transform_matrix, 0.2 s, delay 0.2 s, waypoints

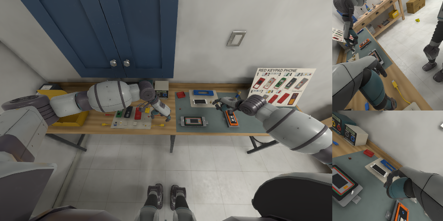R 561 -372 96, -1 0 -100, 98 18 -1, 0, tips 44 96 117, 40 136 149, 7 50 80. L 489 56 96, 2 21 -98, 9 97 21, 51, tips 21 -9 153, 21 -107 154, 9 -54 93. Base. Head 2 56. Camera 111 1 758, 56 2 -83, 3 -100 0
right matrix: -0.180 0.984 -0.009 0.561 0.984 0.180 0.002 -0.372 0.004 -0.009 -1.000 0.096; gripper: 0.000; thumb: 0.044 0.096 0.117; index: 0.040 0.136 0.149; middle: 0.007 0.050 0.080
left matrix: -0.996 0.086 0.023 0.489 0.089 0.973 0.213 0.056 -0.004 0.214 -0.977 0.096; gripper: 0.051; thumb: 0.021 -0.009 0.153; index: 0.021 -0.107 0.154; middle: 0.009 -0.054 0.093
base: 0.000 0.000 0.000
head: 0.034 0.977

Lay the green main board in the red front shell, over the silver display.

right matrix: -0.181 0.983 0.000 0.561 0.983 0.181 -0.007 -0.370 -0.007 -0.001 -1.000 0.096
left matrix: -0.997 0.080 0.025 0.489 0.083 0.974 0.212 0.076 -0.007 0.213 -0.977 0.096; thumb: 0.022 -0.009 0.154; index: 0.021 -0.107 0.155
base: 0.000 0.001 0.000
head: 0.032 0.977
